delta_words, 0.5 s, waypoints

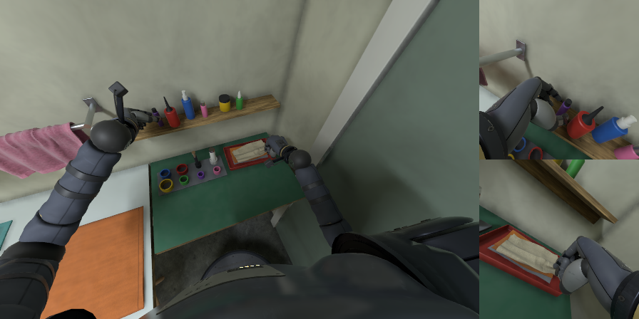R 126 576 479, -19 91 37, -27 -41 87, 0, tips 21 44 80, 18 48 124, 6 44 74, -10 40 66, -23 39 59. L -303 361 453, 38 58 72, 88 0 -47, 18, tips 15 -24 124, 16 -70 125, 7 -44 74, -10 -40 66, -22 -39 60. Base. Camera 652, 0 81 59, 100 0 0

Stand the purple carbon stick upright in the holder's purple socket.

R right 0 tipaway 0t500500501i500499500m500500501r500500501l500500500 L right 5 away 8t500500500i500500500m500500500r500500500l500500500 B500500499
